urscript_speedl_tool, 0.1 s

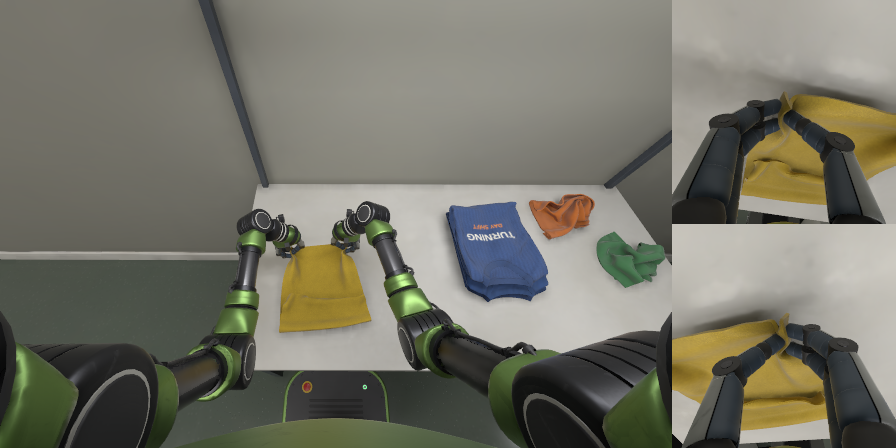R 33 865 456, 0 100 6, 100 1 -5, 0, tips 0 -8 145, 12 10 146, -12 8 146. L -156 865 437, 0 100 6, 98 -1 22, 0, tips 0 7 145, 12 -11 146, -12 -9 146. Base. Head 0 57. Camera 1739, 0 84 54, 100 0 0

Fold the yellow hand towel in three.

speedl(in_tool([0.000, -0.004, -0.148, 0.08, 0.06, 0.12]), a=5) # right
rq_move(255) # right
set_thumb([0.000, 0.000, 0.000]) # right
set_index([0.000, 0.000, 0.000]) # right
set_middle([0.000, 0.000, 0.000]) # right
speedl(in_tool([0.008, -0.002, -0.148, -0.11, 0.11, -0.12]), a=5) # left
rq_move(255) # left
set_thumb([0.000, 0.000, 0.000]) # left
set_index([0.000, 0.000, 0.000]) # left
set_middle([0.000, 0.000, 0.000]) # left
set_base([0.000, 0.000, 0.00])
set_head([0.00, 0.00])
